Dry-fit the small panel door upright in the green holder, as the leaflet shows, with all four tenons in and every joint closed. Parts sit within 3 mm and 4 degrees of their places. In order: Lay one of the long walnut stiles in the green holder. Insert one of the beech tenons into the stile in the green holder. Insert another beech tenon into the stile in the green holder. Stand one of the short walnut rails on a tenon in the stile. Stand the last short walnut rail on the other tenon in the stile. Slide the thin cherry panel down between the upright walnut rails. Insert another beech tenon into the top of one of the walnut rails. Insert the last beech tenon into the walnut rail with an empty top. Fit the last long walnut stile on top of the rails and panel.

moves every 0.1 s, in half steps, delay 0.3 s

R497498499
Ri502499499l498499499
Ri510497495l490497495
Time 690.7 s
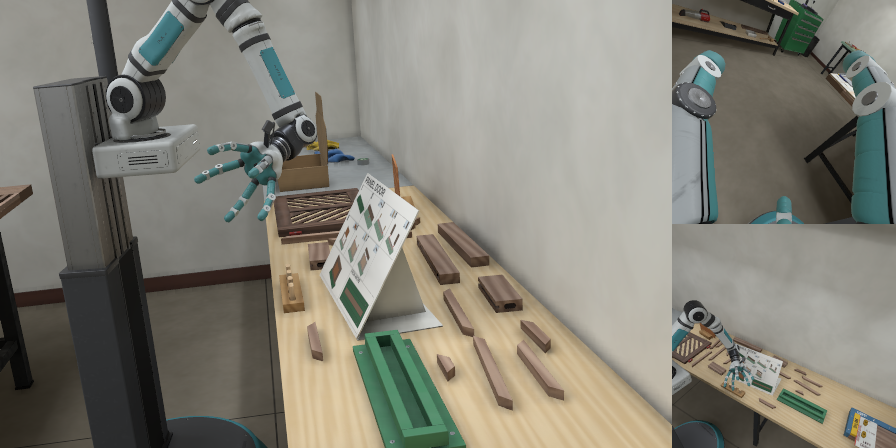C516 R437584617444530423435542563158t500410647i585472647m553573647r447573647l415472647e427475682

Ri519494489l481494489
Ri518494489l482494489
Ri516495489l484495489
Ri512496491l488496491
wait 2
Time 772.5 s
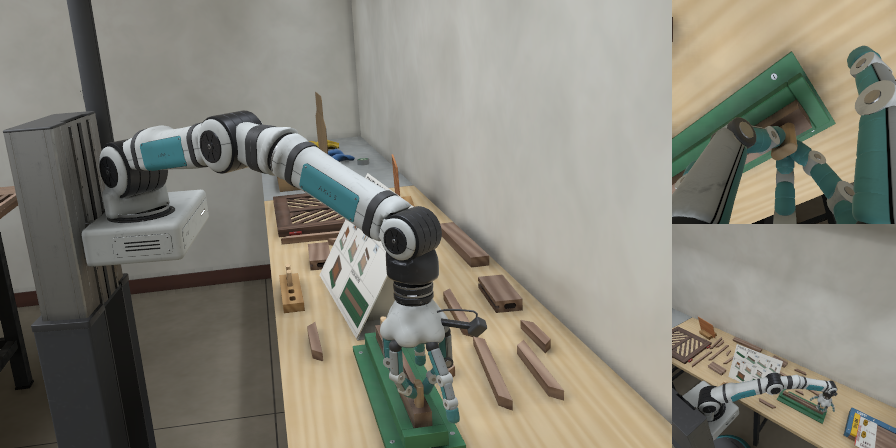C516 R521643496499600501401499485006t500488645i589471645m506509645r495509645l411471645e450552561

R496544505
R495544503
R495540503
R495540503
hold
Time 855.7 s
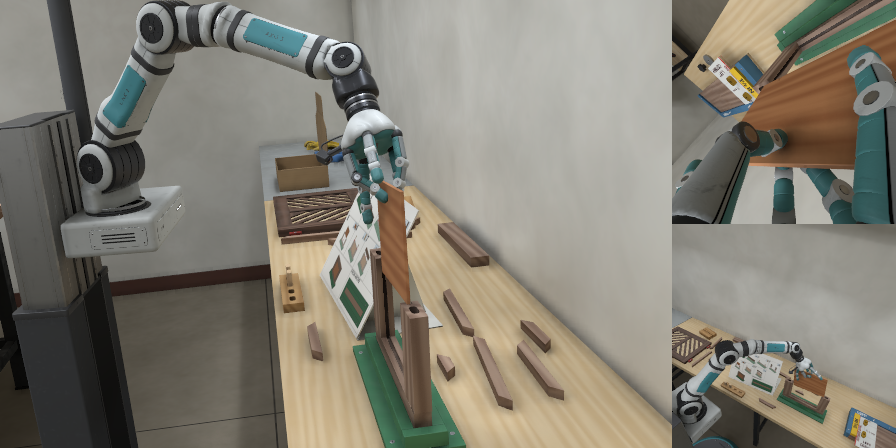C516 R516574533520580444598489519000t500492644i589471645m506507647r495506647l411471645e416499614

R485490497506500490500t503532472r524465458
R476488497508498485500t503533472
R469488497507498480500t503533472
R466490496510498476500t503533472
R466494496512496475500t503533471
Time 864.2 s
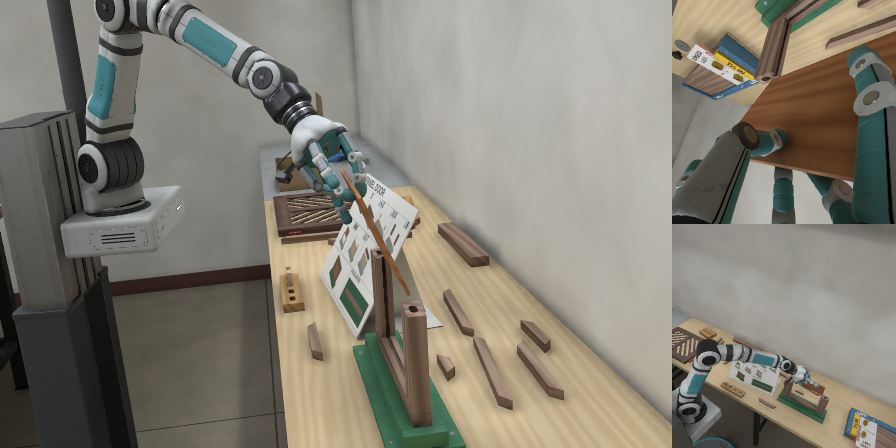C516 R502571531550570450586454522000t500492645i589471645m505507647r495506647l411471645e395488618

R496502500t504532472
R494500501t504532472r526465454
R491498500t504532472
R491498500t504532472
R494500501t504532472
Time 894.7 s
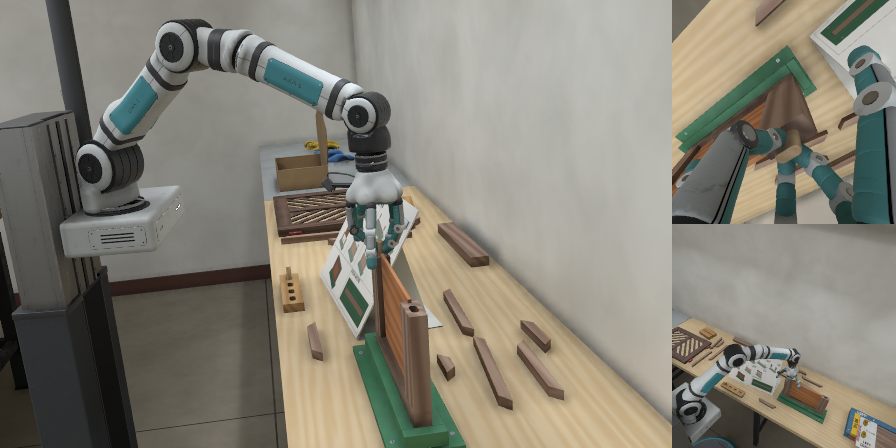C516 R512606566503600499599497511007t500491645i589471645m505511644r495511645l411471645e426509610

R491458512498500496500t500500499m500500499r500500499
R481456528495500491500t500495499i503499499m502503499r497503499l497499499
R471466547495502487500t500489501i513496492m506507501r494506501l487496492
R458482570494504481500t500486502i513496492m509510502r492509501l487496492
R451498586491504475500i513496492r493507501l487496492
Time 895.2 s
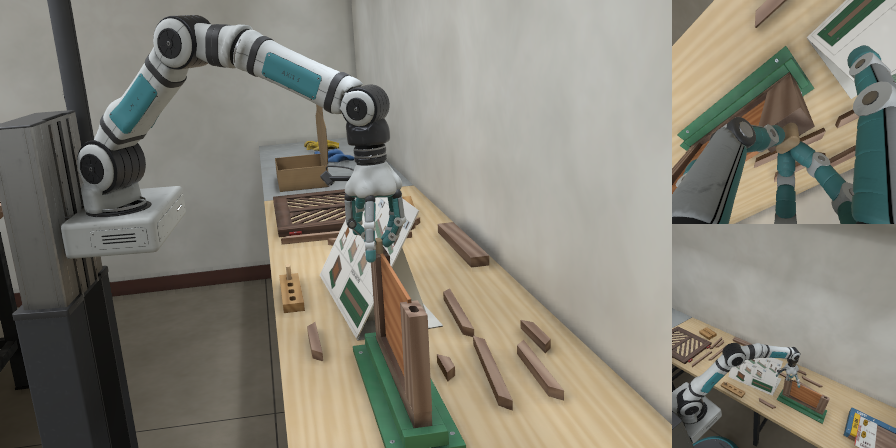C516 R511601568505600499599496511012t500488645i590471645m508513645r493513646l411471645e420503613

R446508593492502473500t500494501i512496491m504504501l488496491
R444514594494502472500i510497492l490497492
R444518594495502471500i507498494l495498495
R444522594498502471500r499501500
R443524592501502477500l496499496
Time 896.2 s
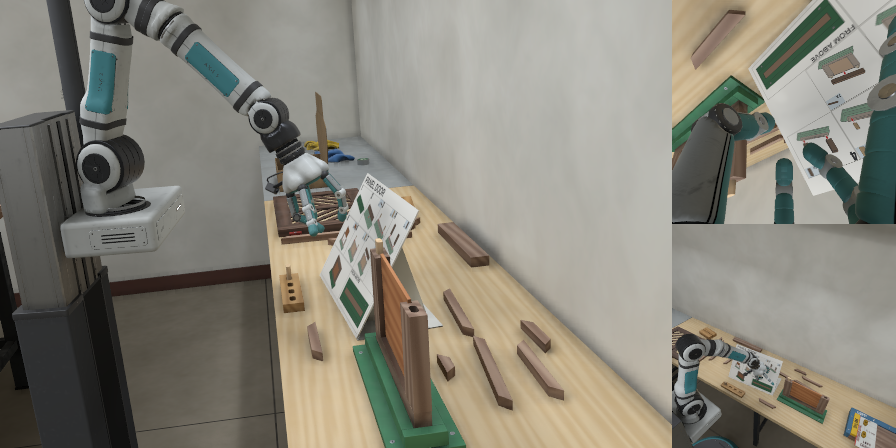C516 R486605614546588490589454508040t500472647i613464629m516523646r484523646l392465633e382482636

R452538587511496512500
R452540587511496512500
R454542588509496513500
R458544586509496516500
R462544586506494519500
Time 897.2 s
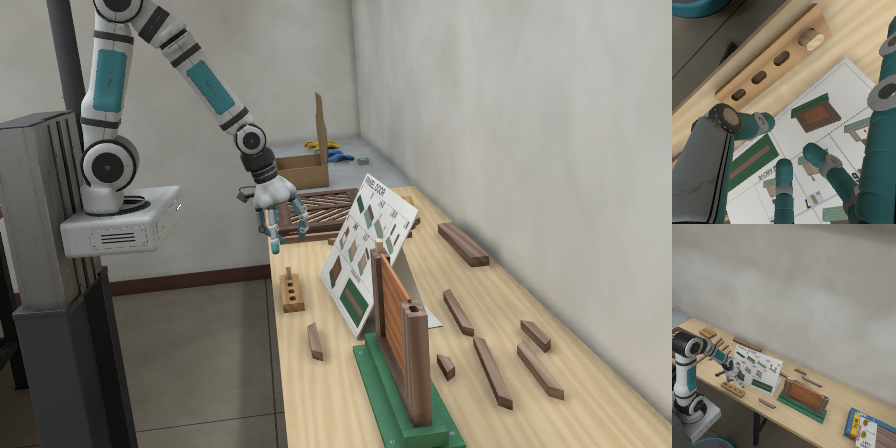C516 R461627662524597505597476508040t500472647i613464629m516523646r484523646l388464630e391484645

R491530541496498518500
R495518525498498513500
R497508511
hold
hold
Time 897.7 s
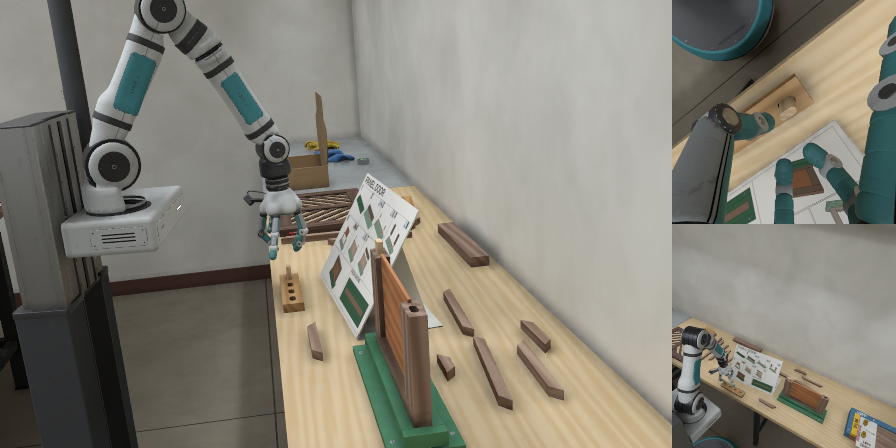C516 R457637678503600500599497512040t500472647i613464629m516523646r484523646l388464630e404490655

R499498498
hold
hold
R500498496
hold
hold
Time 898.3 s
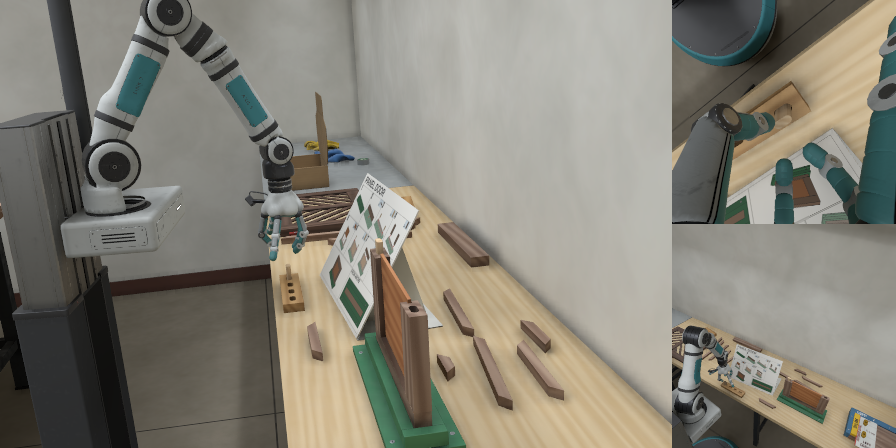C516 R457639679500600500599500512040t500472647i613464629m516523646r484523646l388464630e406491656

R499498498
hold
hold
R499506498t500504500m499497500r502497500l499500499
R499514498t500505500m498496500r503496500
R496524497t500505500
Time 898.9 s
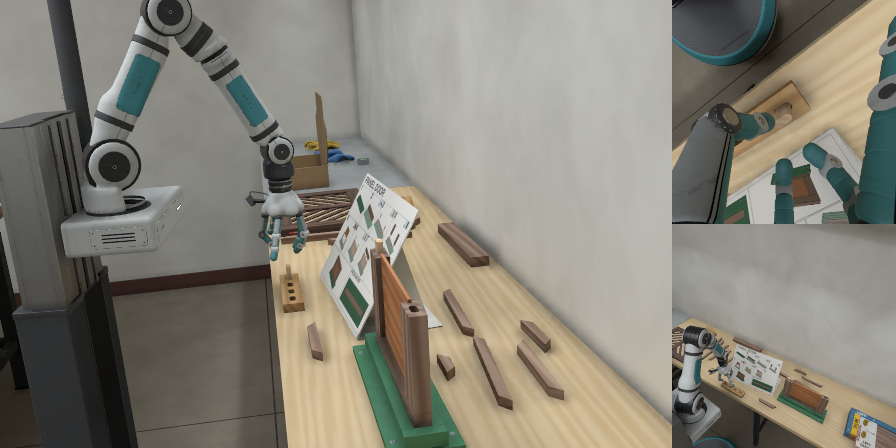C516 R457639679500600500599500512040t500472647i613464629m516523646r484523646l388464630e406491656

R496532497t500505500m497496500r503496500
R497536499t500505500m497496500r503496500
R499534498t500505500r503496500
R499528498t500505500m497496500r503496500
R499520498t500505500m497496500r503496500
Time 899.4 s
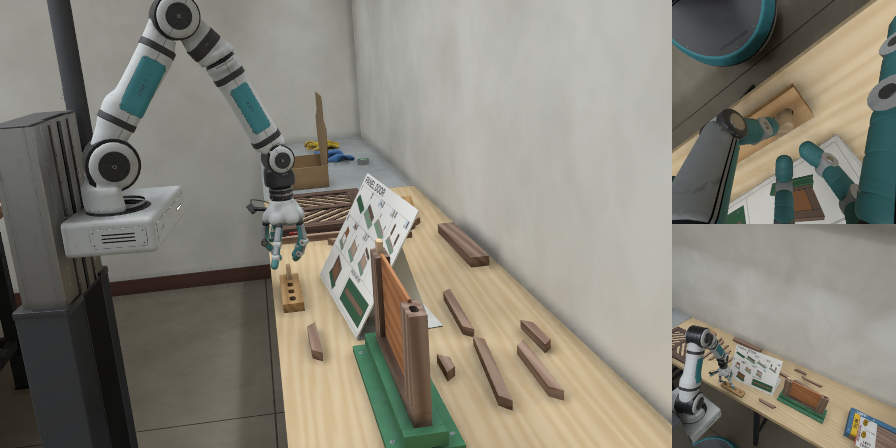C516 R457646679500600500599500512027t500480647i613464629m513518647r487518647l389464631e411495658

R497510499t500505500m497496500r503496500
R497504499t500505500m497496500r503495500
R498502496t500505500m497496500r503495500
Rt500500499m498498500r500499500
Rt500516489i499500501m492488491r508488491l500500499
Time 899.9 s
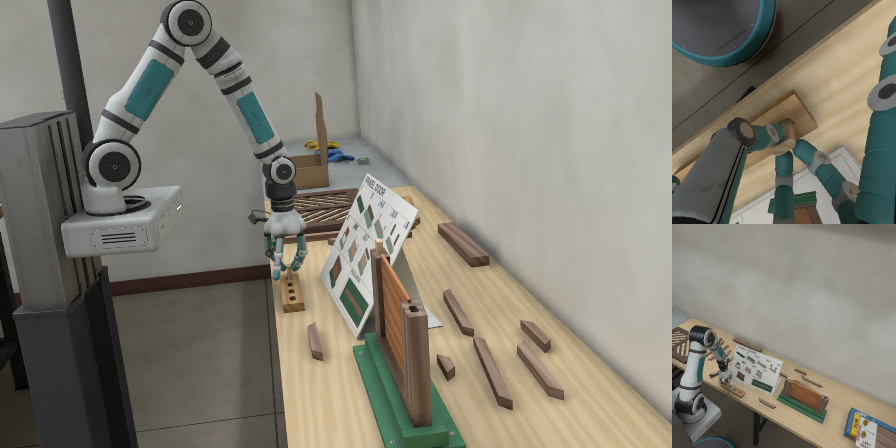C516 R457651679500600500599500512014t500487647i613464629m509513647r491513647l389464631e415497660

Rt500530476i496501503m484478480r516477480l502500502
Rt500538465i493502506m480471470r521471470l505501504
R497498499m481472472r519472472l506502505
Rt500536467i494502505m482472473l506502505
Ri494502505l506502505
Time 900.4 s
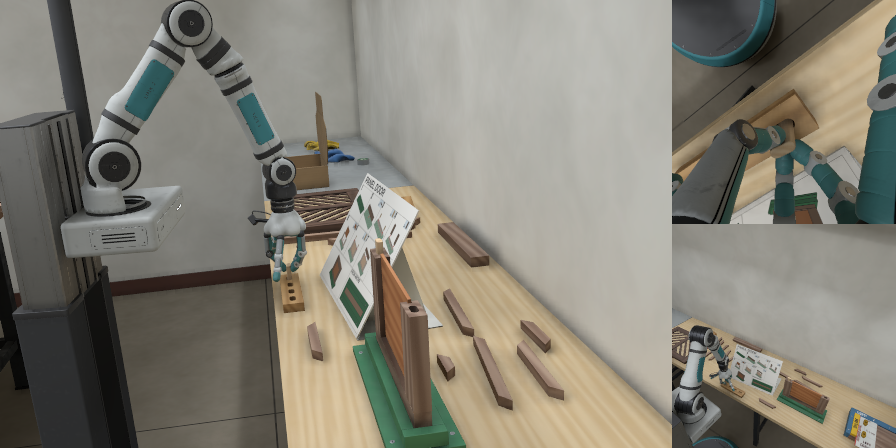C516 R457651679500600500599500512007t500489645i609465633m506511646r494510646l392465634e415498660

Ri494502505
R499494498i494502504m483471472
R499486498i497501502
R498476496
R500466496i498501501r517471472
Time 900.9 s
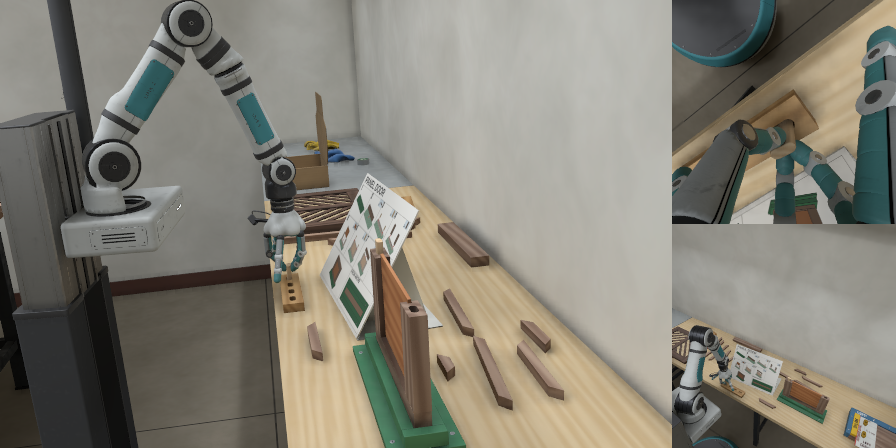C516 R457651679500600500599500512007t500490645i602467639m506511645r494510646l399467639e415498660

R504450491501500497500
R508436485502502495500
R514422475504502491500i497501502m484471472
R521412464504502486500
R526410456505502484500
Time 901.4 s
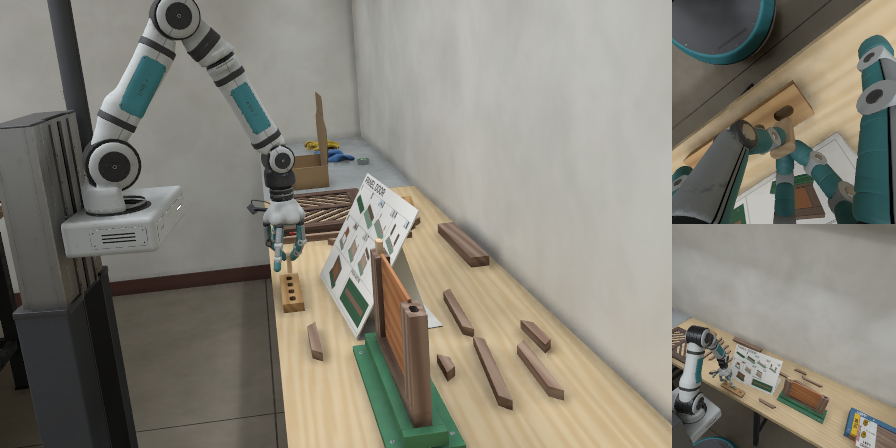C516 R458640678502600501599498512007t500490645i597469642m506511645r494510645l400467640e407491655

R531412449504502482500
R535416443504504478500
R536420437502504474500
R539424433499504473500
R539428429499502473500
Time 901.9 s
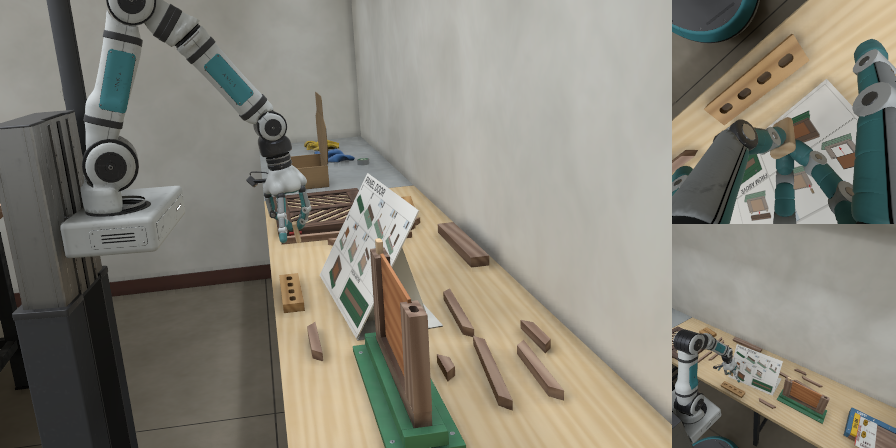C516 R467617666518598505598481509007t500489645i594470643m506511645r494510645l400467640e386483644

R539432424496502472500m485470473
R540436422494504472500
R539442420492504473500
R538446418491504475500r516471473
R538448414489504483500
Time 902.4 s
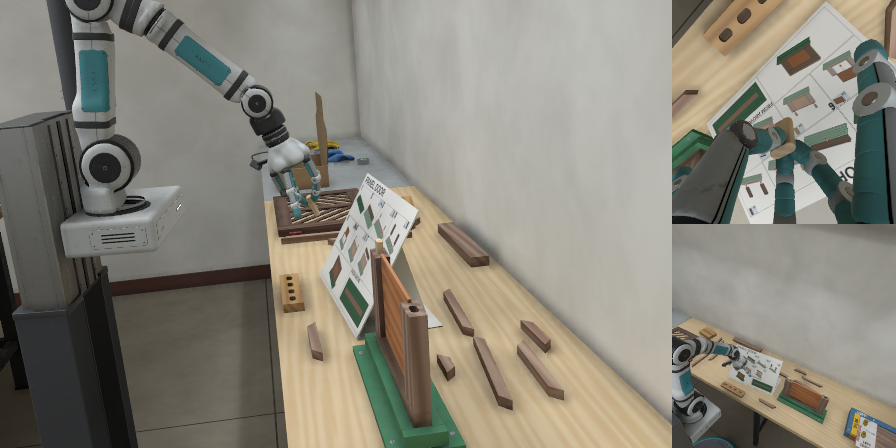C516 R478597646543590503590457507007t500489645i594470643m507510645r494510645l400467640e370481639

R539452408487504489500
R537458405487504493500
R535464406489504497500
R530470413488504499500
R525476425488504499500m485469472r515470473
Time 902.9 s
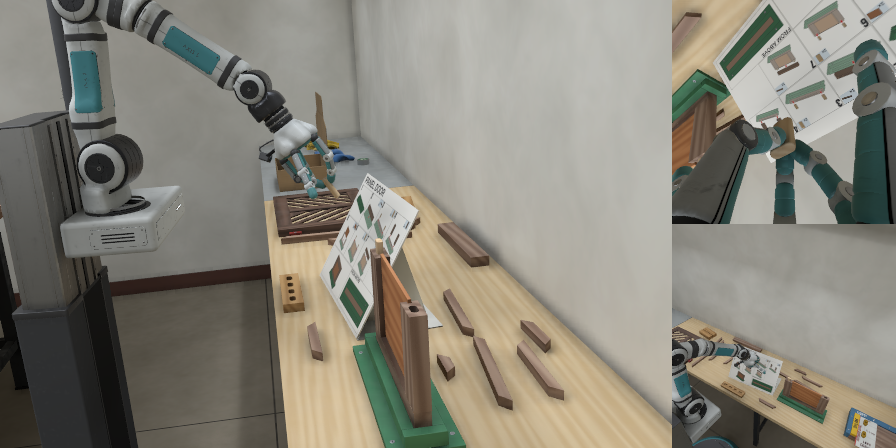C516 R489584623555583493583445510007t500489645i594470643m507510645r494510645l400467640e368480639

R516484446493502499500
R511490465496502500500
R504496482
hold
hold
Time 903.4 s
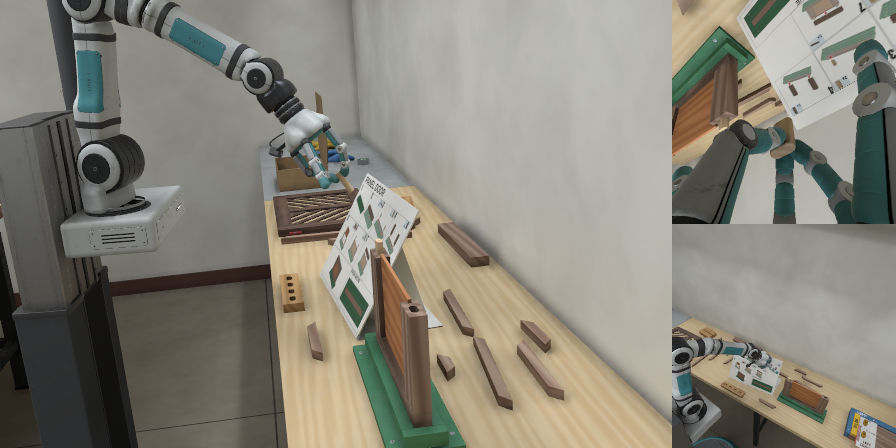C516 R496578605555582486583446512007t500489645i594470643m507510645r494510645l400467640e373481637

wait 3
Rm486469472
hold
R497498499
hold
hold
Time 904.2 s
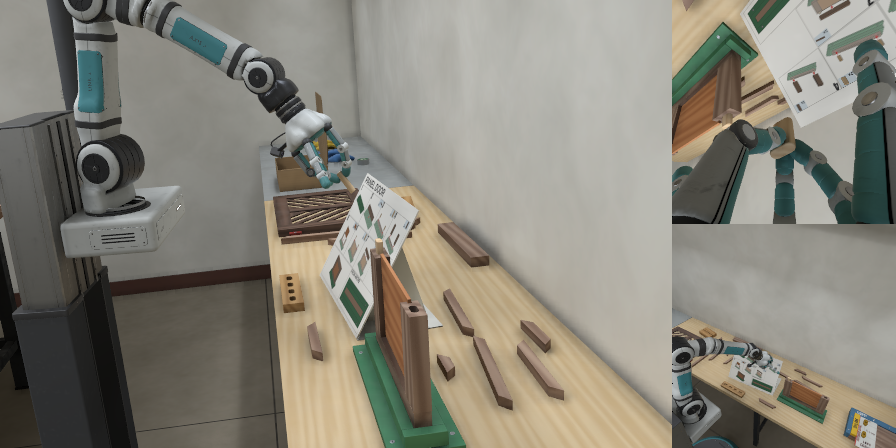C516 R496578604555582485583446512007t500489645i594470643m507510645r494510645l400467640e374481637

R497500499 B500499500
B502493500
B506481500
B510467500
Rm487469473r514470474 B514456500
B516447500
B517443500
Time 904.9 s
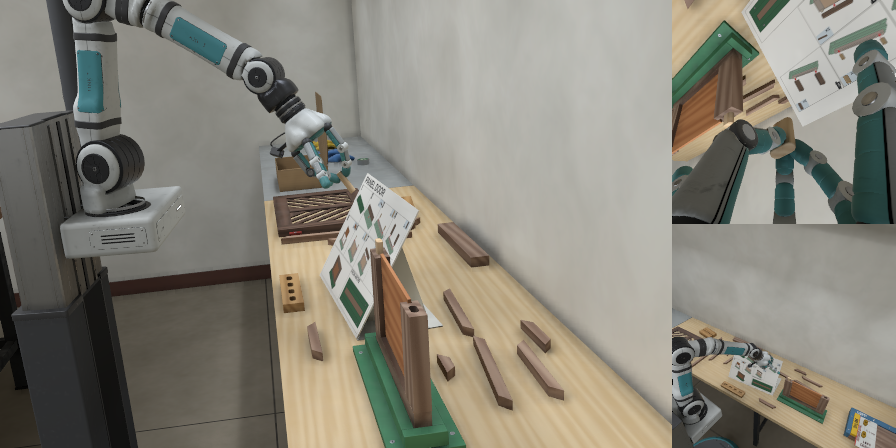C516 R496578602555582485583446512007t500489645i594470643m507510645r494510645l400467640e375481634

B517442500
B517446500
B515452500
B512461499
B508472499
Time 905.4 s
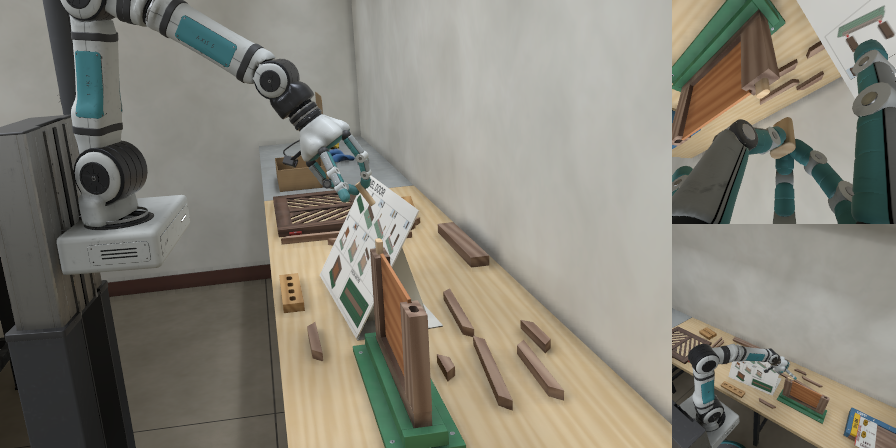C516 R506578573555582485583446511007t500489645i594470643m507510645r494510645l400467640e384481606

B504486500
hold
hold
hold
hold
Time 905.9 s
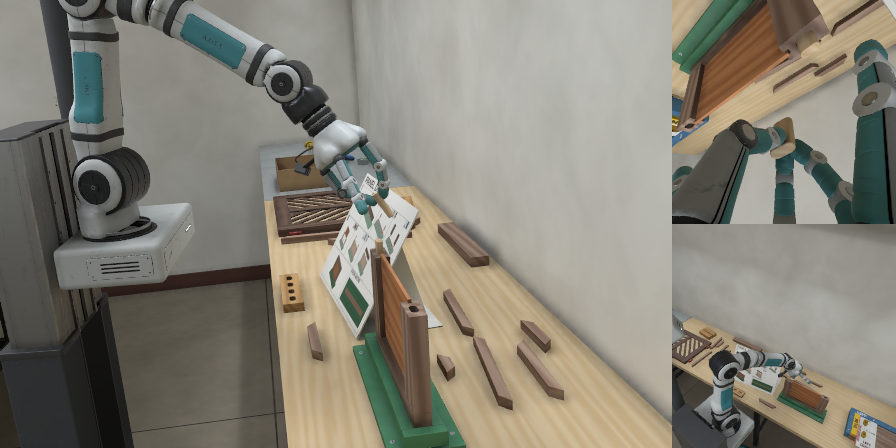C516 R512578553555582485583446511007t500489645i594470643m507510645r494510645l400467640e389481587

Rm488468472r513470474
hold
hold
hold
R501496490499500503500
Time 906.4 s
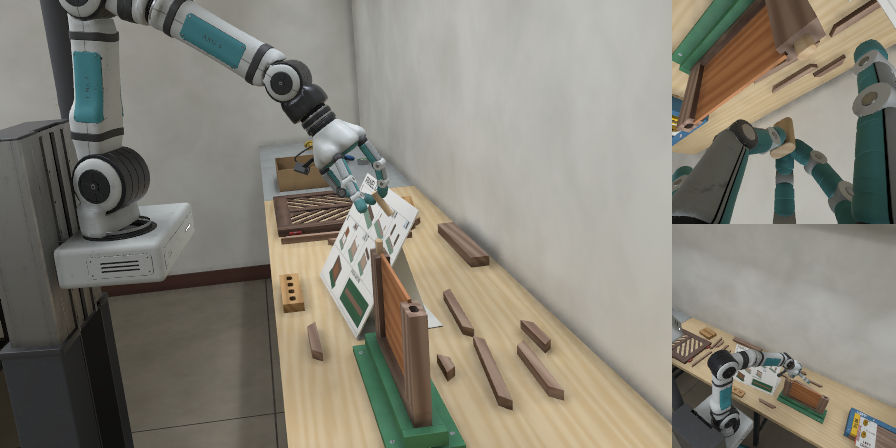C516 R512578555555582485583446511007t500489645i594470643m507510645r494510645l400467640e389481587

R505492477499500507500
R513490457500500513500
R520492437500500521500
R524498419500498525500
R526504409501498527500m488468473r512470475
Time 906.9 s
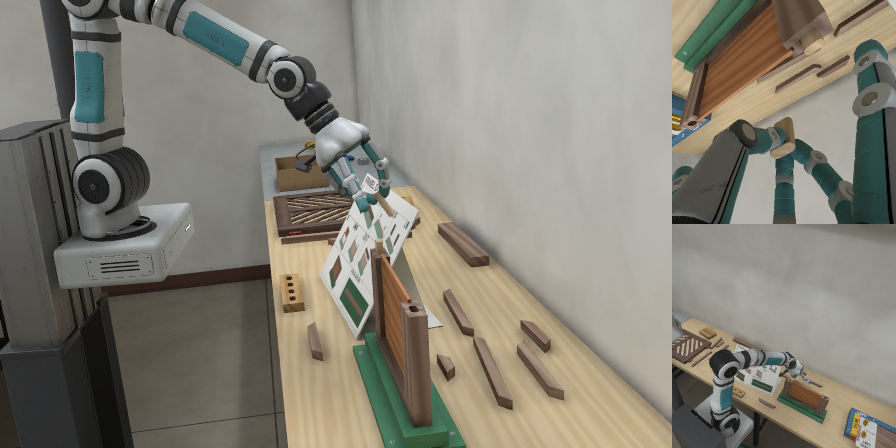C516 R513577550551585485586451512007t500489645i594470643m507510645r494510645l400467640e393481586

R523510404504498528500
R519518405504496528500
R515526406505496527500
R511530407507496526500
R509536411509496525500
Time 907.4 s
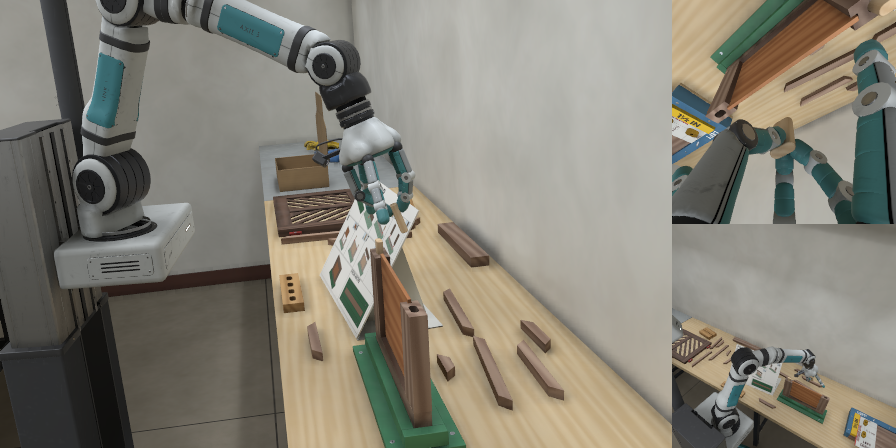C516 R519580526528595488596474513007t500489645i594470643m507510645r494510645l400467640e414487574

R506542415508494523500
R503544426508494519500
R501540438509496516500
R499528460506498511500
R498518479503498505500
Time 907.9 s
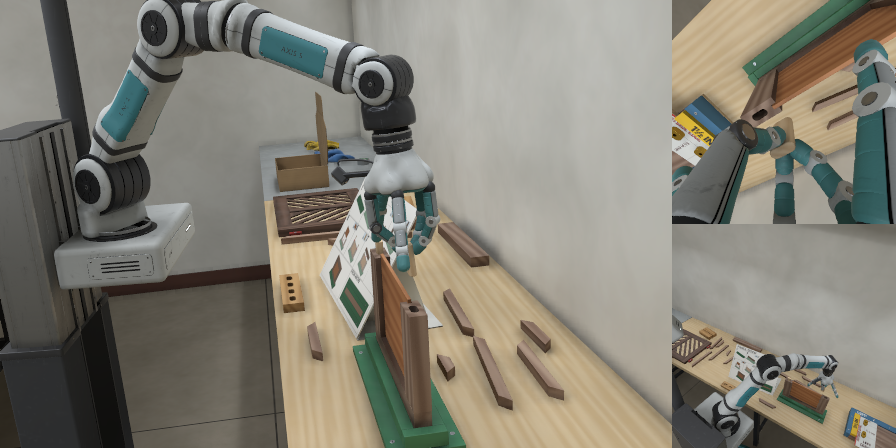C516 R521591503506600497598495517007t500489645i594470643m507510645r494510645l400467640e434503557

R496508493
hold
R498498501
Rm489468473r511470476
hold
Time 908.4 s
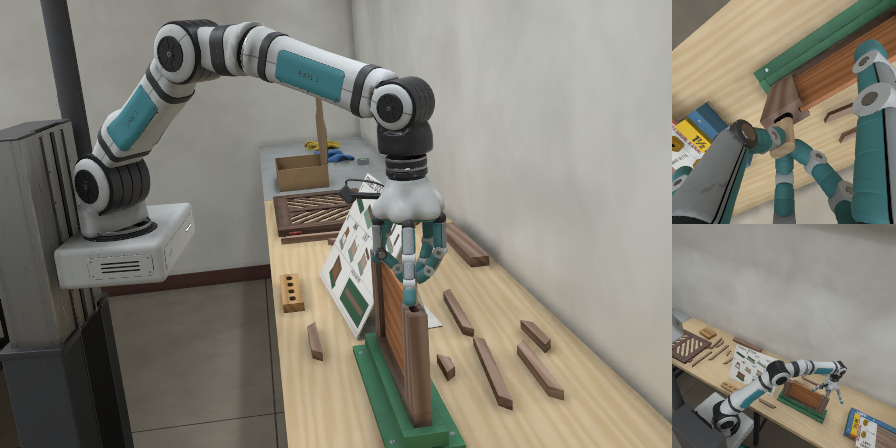C516 R521596496500600501598500519007t500489645i594470643m507510645r494510645l400467640e438511552

hold
R497496504
hold
R499496503
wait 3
R496500502
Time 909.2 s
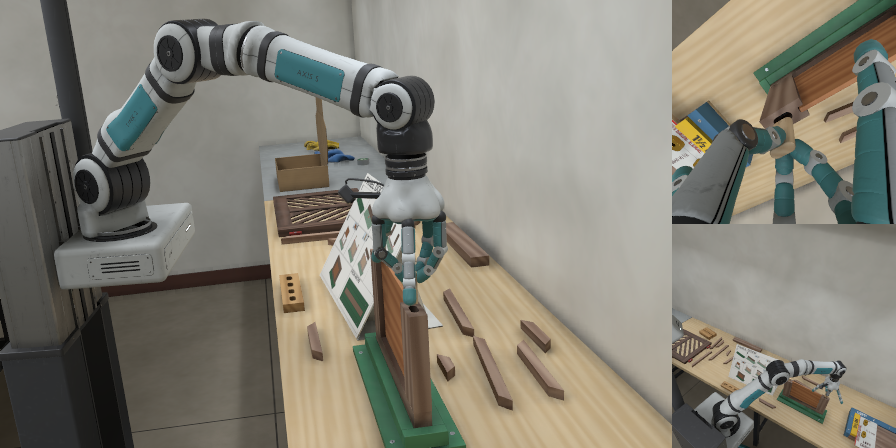C516 R521595497500600501598500518007t500489645i594470643m507510645r494510645l400467640e438510552

R496502502
R498504501
R498506501
R496508502
R496508502
R498508501
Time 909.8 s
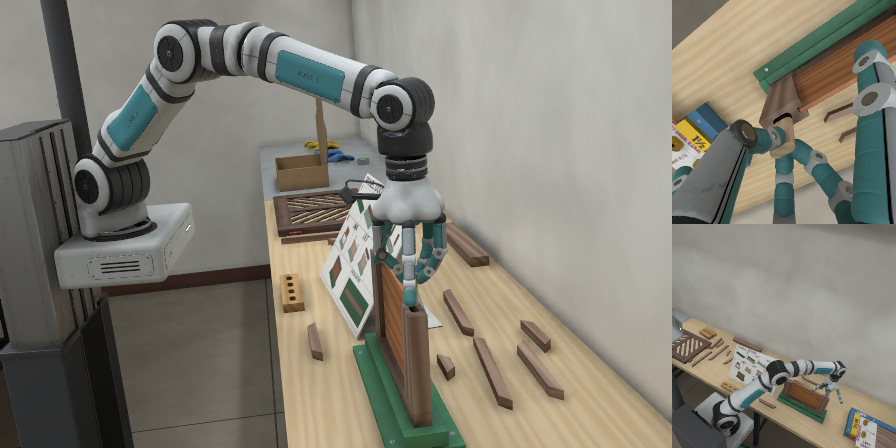C516 R521596497500600501598500518007t500489645i594470643m507510645r494510645l400467640e439511552

R498510501m490468473r510470476
R498510501
R496510502
R496512502
R498514501501502502500
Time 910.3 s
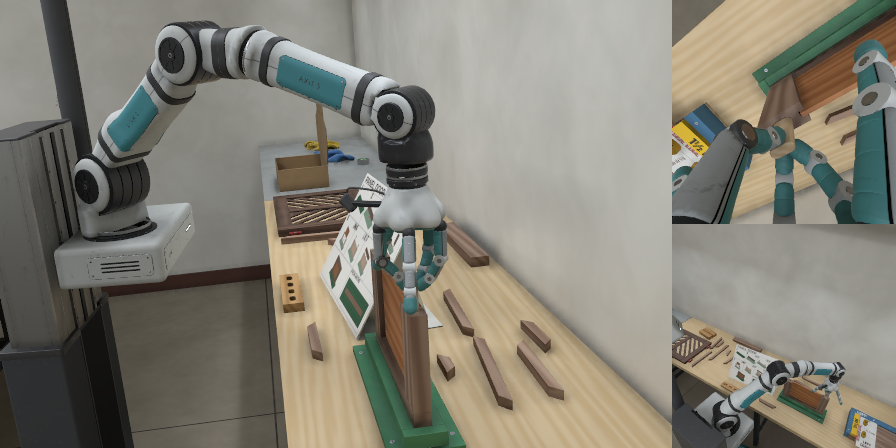C516 R521599497500600501598500518007t500489645i594470643m507510645r494510645l400467640e439511551

R498516501
R496518502
R496518502
R496520502
R496520502
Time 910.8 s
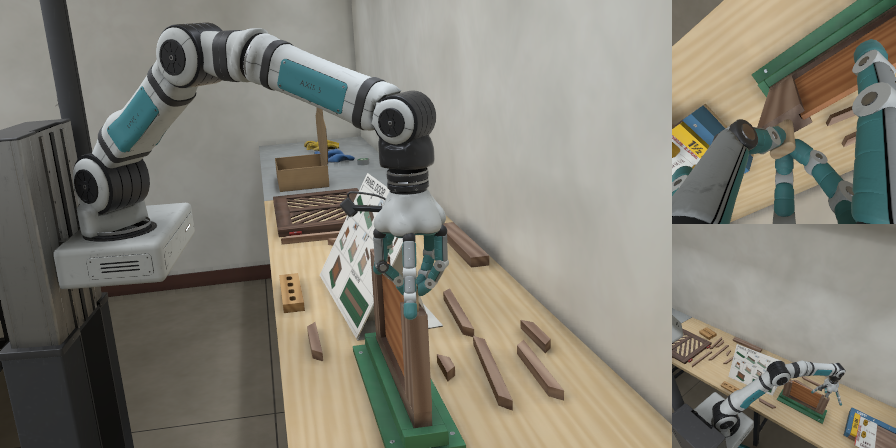C516 R521601497500600501598500518007t500489645i594470643m507510645r494510645l400467640e440512551

R496520502
R496520502
R496520502
R496520502
R496520502m491468474r509470477
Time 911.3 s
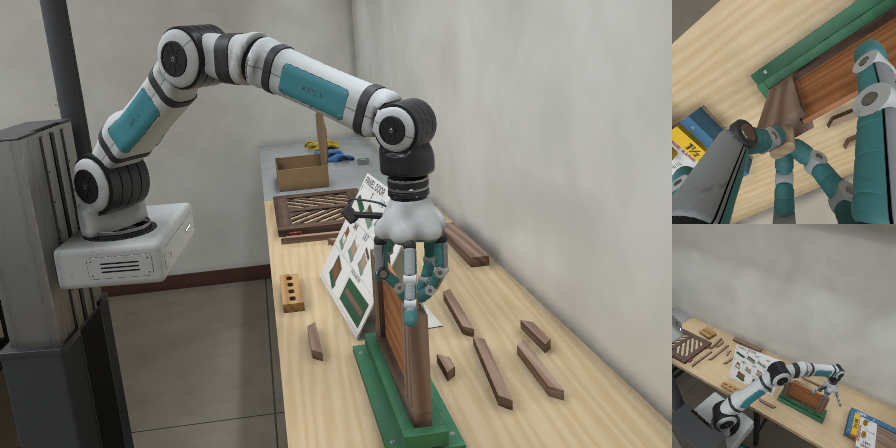C516 R521604497500600501598500518007t500489645i594470643m507510645r494510645l400467640e440513551

R496524502
R496528502m481473473r519473472
R496534502
R496538502
R498538501
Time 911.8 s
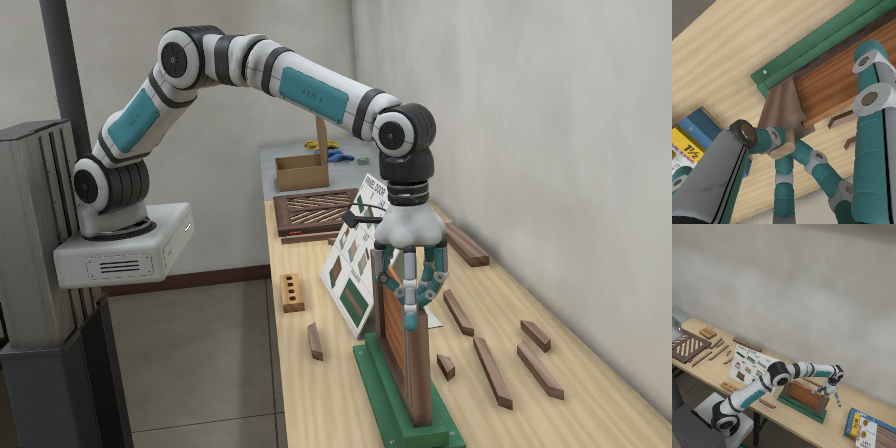C516 R521605497500600500598500518007t500489645i594470643m507510645r494509645l400467640e440513551

R498538501
R496540502
hold
R502502499500500500500
R500502500
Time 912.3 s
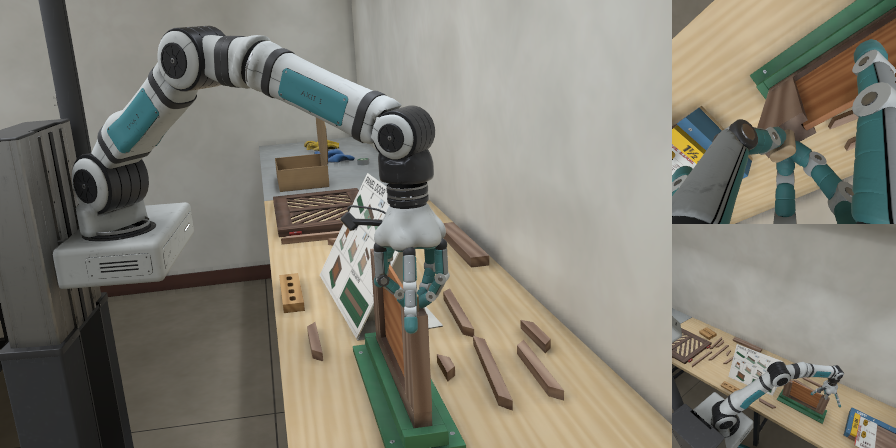C516 R521606497501600500598499518006t500490645i594470643m505510644r495510644l400467640e441514550

hold
hold
hold
hold
R496502502501500502500t500533472m484474477r516474477
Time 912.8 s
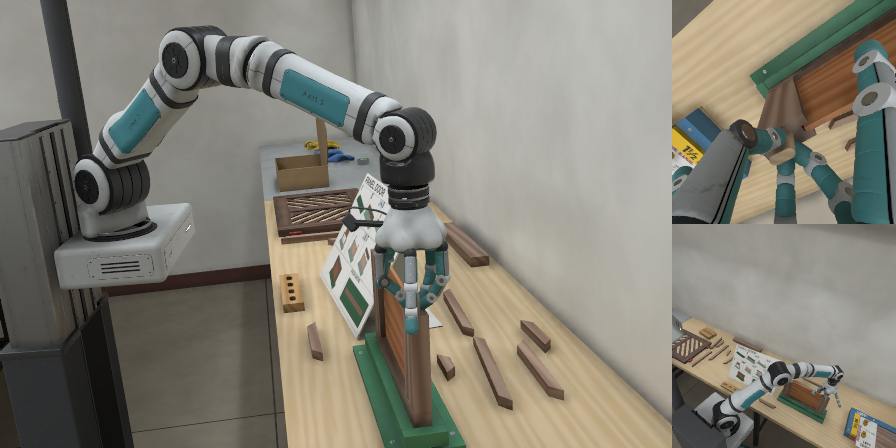C516 R521606497500600500598500518007t500490645i594470643m505511645r495510644l400467640e440513551

R496498502t500516489m492487491r508487491
R496486502t500500499m500499500r501500500
R497470504t500499500m500501500r500501500
R501446506498500496500
R506428515497500495500t500501499m500500499r500500499
R511414528494500489500t500499499i501500499m500501499r500501499l499500499
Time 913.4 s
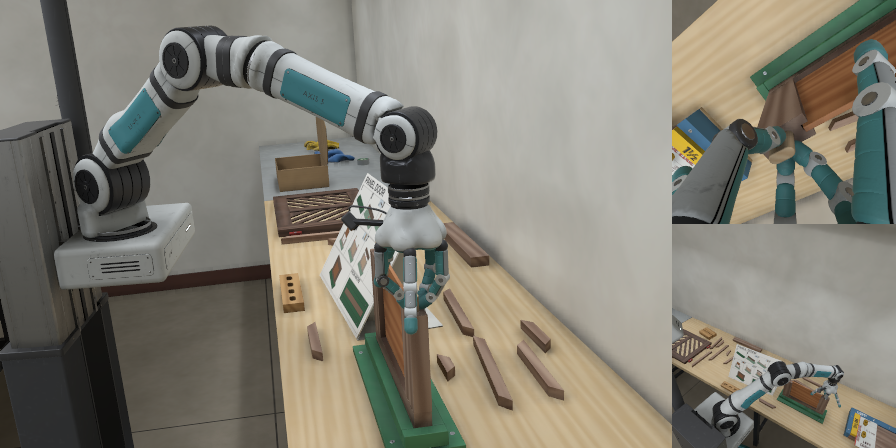C516 R521605497499600501598500518010t500487646i594470643m507512646r494511645l400467640e440512551

R515412540492500486500t500492500i510497493m504505500r496505500l494498495
R520414553490500482500t500488501i511496493m507508501r493508501l490497492
R527420563488500477500t500486502i512496491m509510502r491510502
R531430574487500473500t500487501i510496492m509510501r491511501l493498494
R533440582488500470500t500488501i508497493m508510501r492511501l496499496
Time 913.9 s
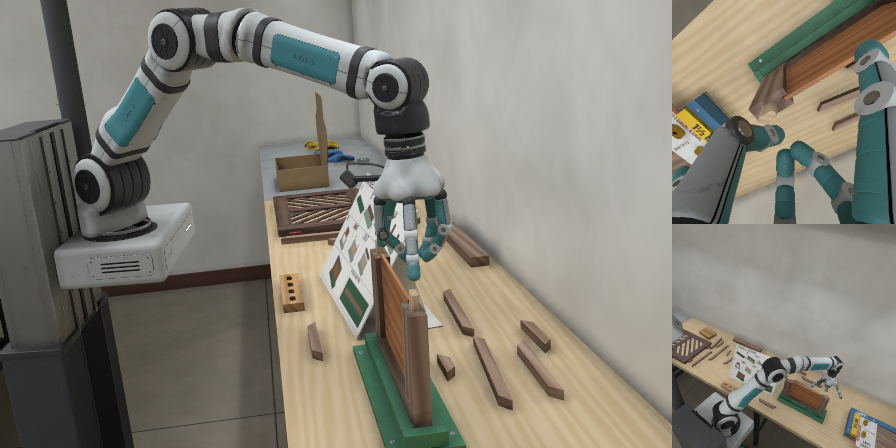C516 R525585503509600496598492518017t500484645i599468640m509514645r491514645l397467638e433502560

R535452590492500468500t500488500m508510500r492510500l497499497
R535462595493500465500t500488500m508510500r492510500
R536472596495498466500t500488500i502499498m508510500r492510500
R535482597498498467500t500490500i503499497m506509500r494508500
R535492597501498472500t500494500
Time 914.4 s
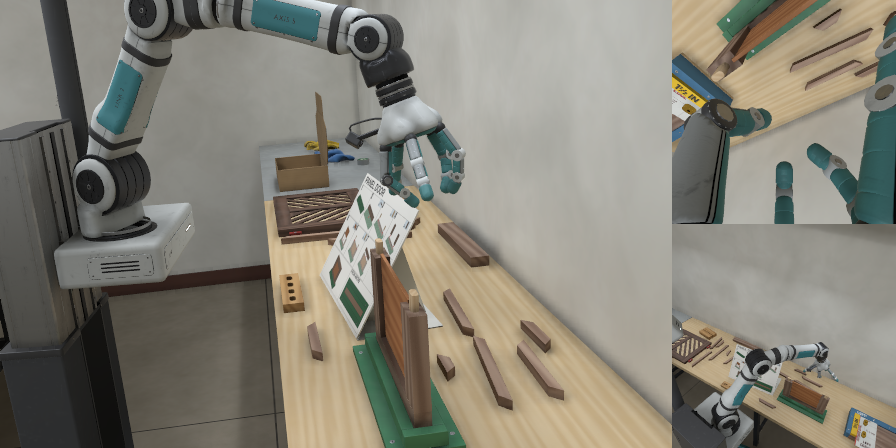C516 R535568525535593485593468519056t500464647i611464631m521529647r479529646l388464630e420490574

R535500597505496479500i501500499m502503500
R530508589507496487500i501500499
R525512575507498492500i502500498
R517508552507498496500
R508506532
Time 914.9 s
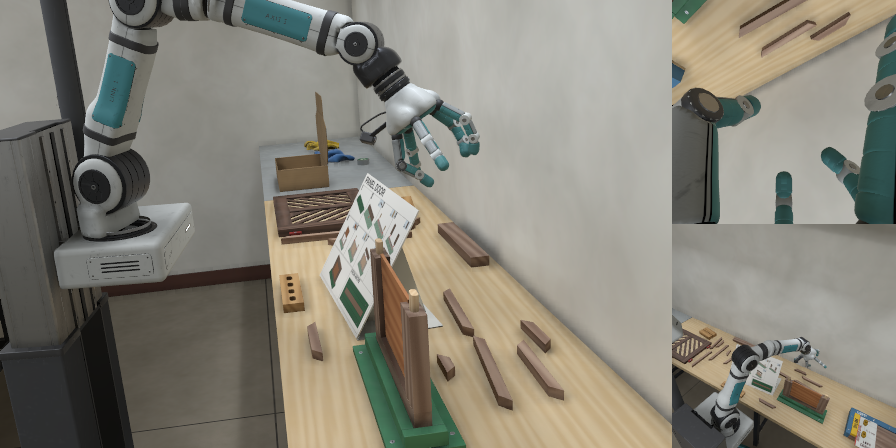C516 R545565549556582485582447521079t500452647i612464630m528539647r472538646l388464630e414486581

R500502513502498499500i503499497
hold
hold
hold
Ri502499498
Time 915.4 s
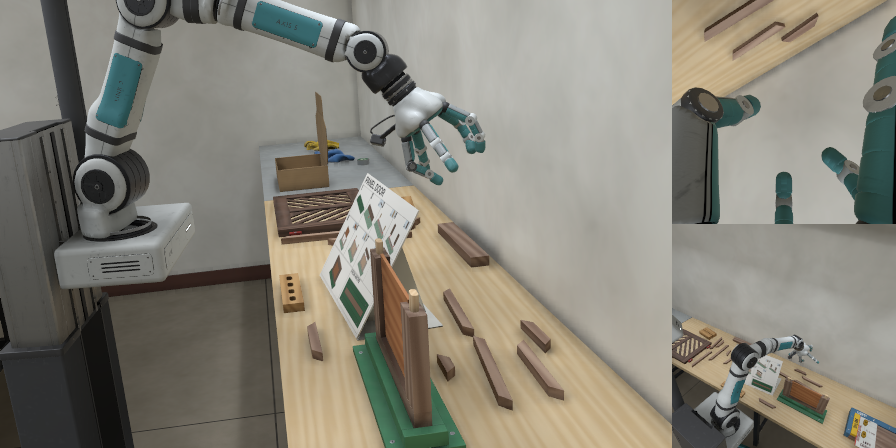C516 R549567562559580490580444520080t500452646i611464631m528539647r472538646l388464630e416487584

hold
R498498496
R497500495i500500499
hold
hold
Ri503499497
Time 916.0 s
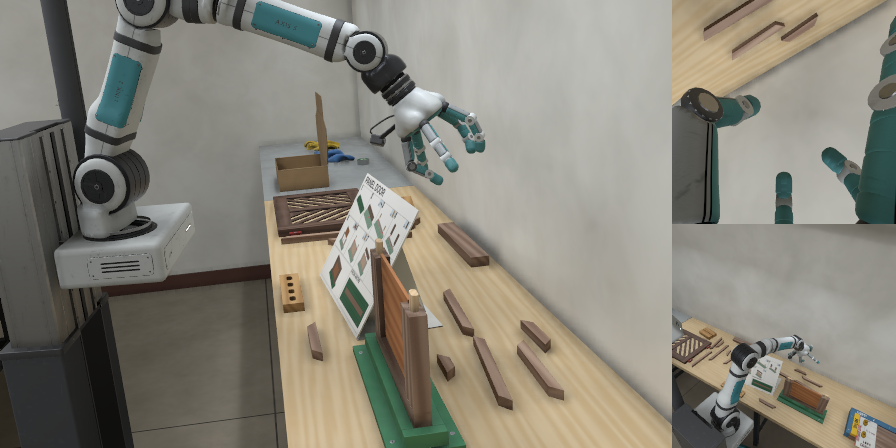C516 R549567562559580490580444520080t500452646i613463629m528539647r472538646l388464630e416487584

Ri504499496
Ri504499496 B500502500
Ri504499496 B501510500
B502520500
B504531500
B505540500
